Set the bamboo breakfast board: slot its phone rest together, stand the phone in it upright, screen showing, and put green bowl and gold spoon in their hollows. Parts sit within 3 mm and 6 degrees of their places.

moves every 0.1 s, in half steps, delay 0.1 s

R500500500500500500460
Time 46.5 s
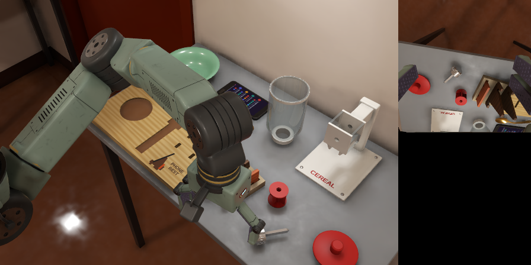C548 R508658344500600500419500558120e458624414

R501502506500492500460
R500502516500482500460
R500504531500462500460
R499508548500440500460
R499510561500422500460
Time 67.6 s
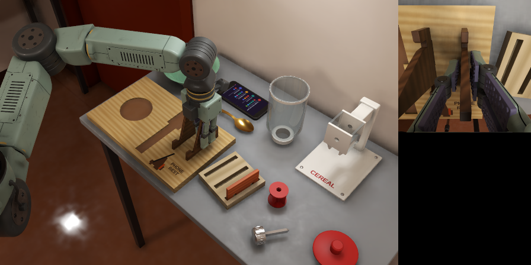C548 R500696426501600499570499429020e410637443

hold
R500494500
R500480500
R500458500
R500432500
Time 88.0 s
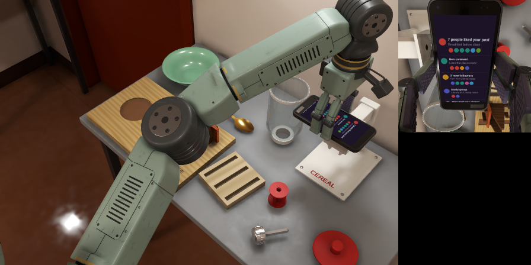C548 R568656401500600500428500430079e490629371

R490492502497494497500
R477486507494486492500
R454476512487474484500
R434472518481464476500
R417472523480456471500
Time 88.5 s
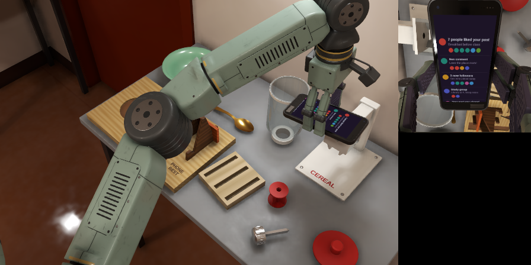C548 R559652403512599492442501418079e476630377

R405476525480452468500
R400484527482452465500
R400490527485454465500
R399498526489454466500
R399504526493452464500
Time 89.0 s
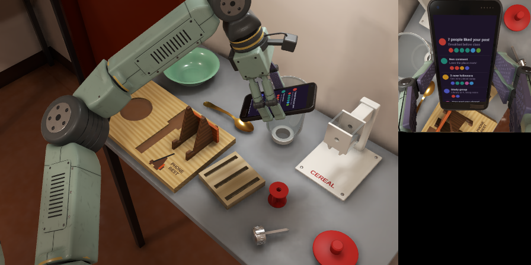C548 R533649410547588493484501401079e433641383

R402512528496452463500
R401518530499452460500
R404524530503452461500e373596443
R406528529509448461500
R408538531514444460500
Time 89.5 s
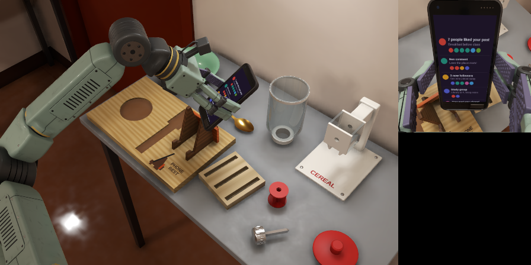C548 R507655418572565524531500405079e396665369

R418542528519446461500e414614406
R432552527522446464500e447628410
R448558522521452468500e476628419
R473562517515470481500e497600443
R494566513508486494500e508572465
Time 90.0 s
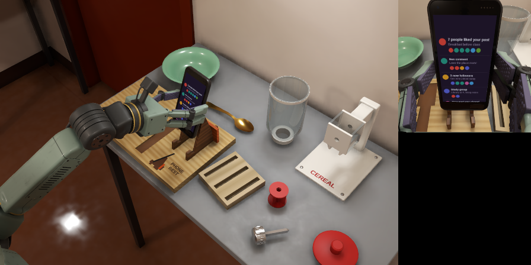C548 R490669425568534565569499427079e383697347

R502554510501496498500e510542482
R503536505e506524489
R502518504
R502506501
hold
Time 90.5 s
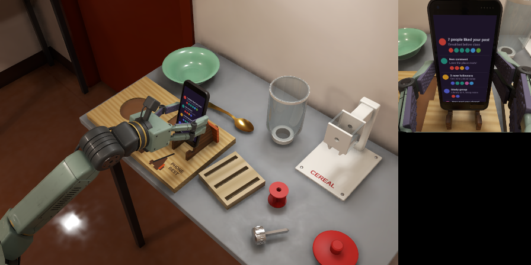C548 R491677426567533566570499429079e384704344

R500500500
R500500500
hold
R500500500
R500504500503498500500
R499510502504498498500
R498514499
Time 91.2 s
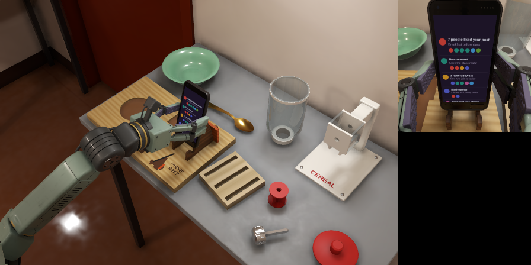C548 R491678426567533567571500429079e385706343

R498514499
R498514499
R498512499500500500500
R498508499
R500506500500500500500
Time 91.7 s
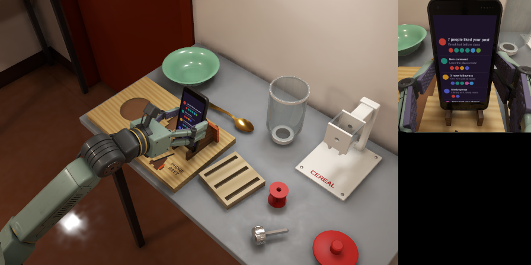C548 R491682426567533567570500429079e385708341

hold
hold
R502502501500500500516
hold
R500502500
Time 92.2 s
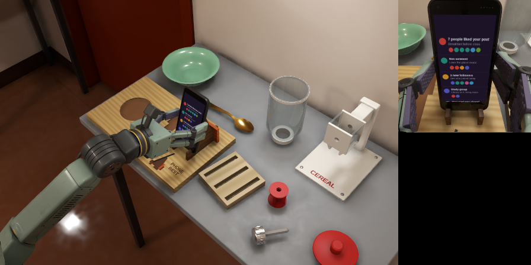C548 R491682426567533566570500429083e385708341

hold
hold
hold
R495498496
R486492486
R475486474
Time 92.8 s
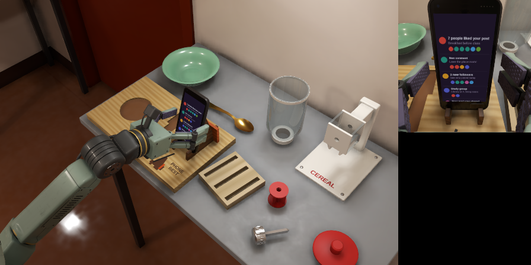C548 R490682425567533567570500429096e385708340

R462480461
R456482462500500500460
R458488476500500500460
R451496496495504506460
R433500513489508517460
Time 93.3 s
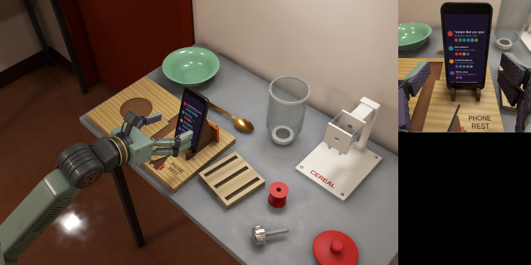C548 R480678417567532567571500429091e379708331

R421506534486512530460
R429512558485518544460
R448516579487522551500
R467518592493522553500
R483522597500522551500
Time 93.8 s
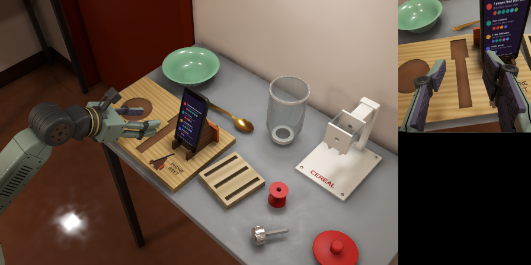C548 R462681432559563551556514418044e373679342

R496522600506522549500
R509522600512524549500
R520524599518526551500
R534524597524528550500
R546520589531532548500
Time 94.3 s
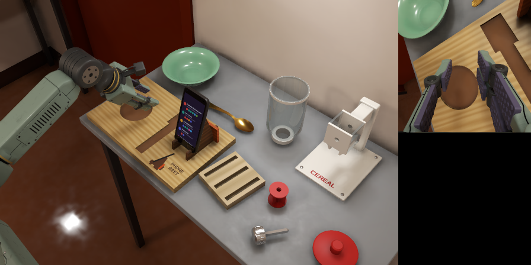C548 R463686456538580546526538411036e386665360

R557516575535534546500
R565514556538536542500
R557508534532530531500
R540504514522520518500
R523502503514510509500
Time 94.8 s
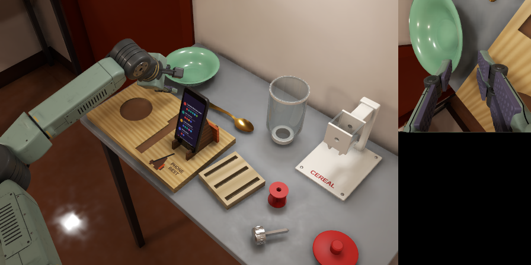C548 R477690474524577559481563425036e401658373

R512502502507504504500
R506502499503502503500
hold
hold
hold
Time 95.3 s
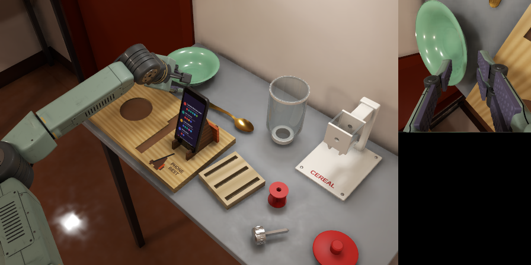C548 R480690474523574563474567430036e402658373

R502512510
R508524519
R513536529
R514542537
R510536532
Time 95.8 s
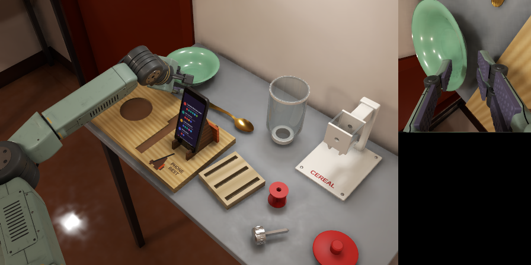C548 R482696479523574563474567430036e407661376

R506524521
R504512508
hold
R500500500
R500498500500500500464
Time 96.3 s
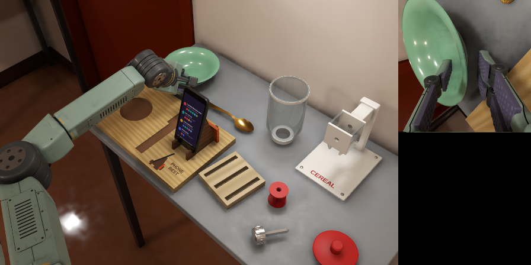C548 R484700483523574563474567430036e409663378

hold
hold
hold
hold
hold
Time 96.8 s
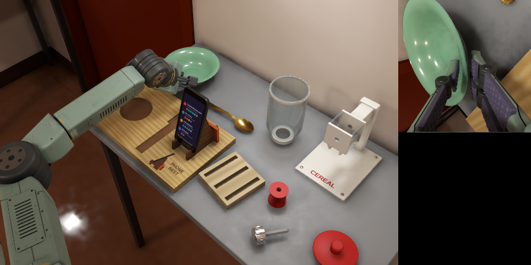C548 R484700483523574563474567430007e409663378

hold
R499502502498500499500
hold
hold
R500502500
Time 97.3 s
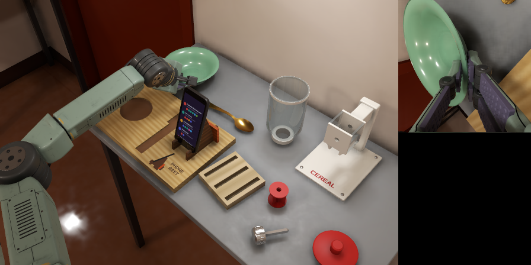C548 R484700483524574563474567431006e409663377

R500492500
R500480500
R500460500
R500450500
R500456500
R500470500503500500500
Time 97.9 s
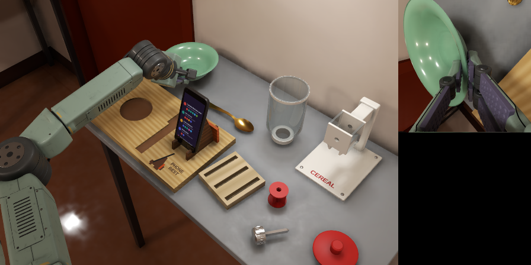C548 R483692483523575562474566430006e410658378

R502482501
R502490501
hold
hold
R495484493503496500500
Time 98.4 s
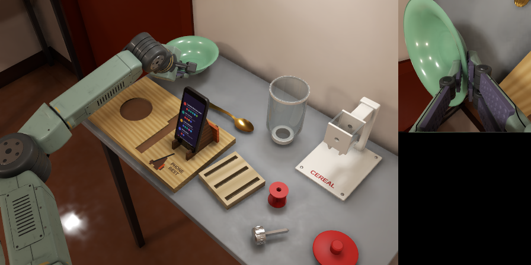C548 R484689483523575562474566430006e410657378

R489470486503490500500
R471454466503486500500
R453448446503484500500
R440448431503482500500
R437456423500482500500
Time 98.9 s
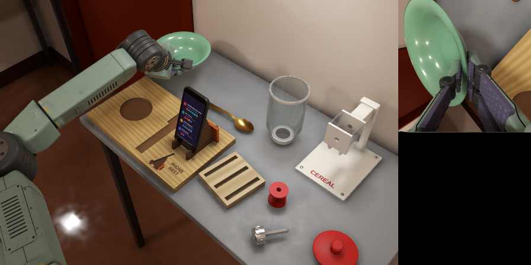C548 R478681476517574566481568429006e404651374

R435468419500484500500
R432476416500484500500e436486443
R430490415502482501500e438492439
R430508418502482501500e442496438
R447534439499486502500e455514453
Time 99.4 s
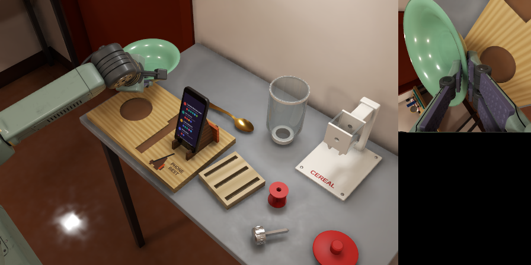C548 R458673452504573568494569427006e383646355

R464554458499488502500e470524470
R484554479500494500500
R495540493
R498520499
R500508500
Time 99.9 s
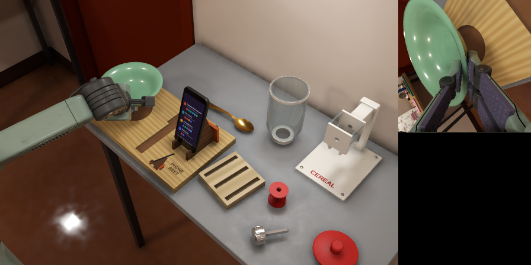C548 R452685444499573568498568427006e378651351

hold
hold
hold
R500508500
R501518498
R501532498
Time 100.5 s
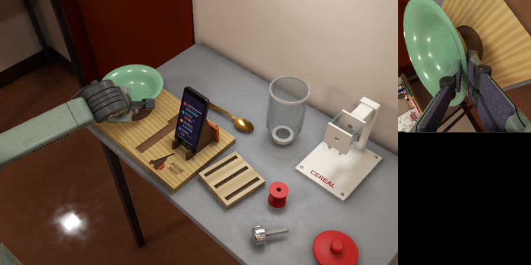C548 R452687444499573568498568427006e378652351

R500538497
R500532497
R500522500
R500514500
R500508500
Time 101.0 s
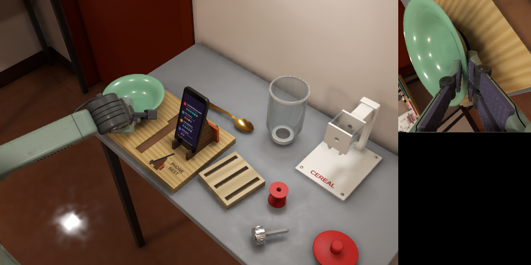C548 R452695444499573568498568427006e378656351

R501504498
R501502498
hold
R500500500
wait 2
R500500500500500500524
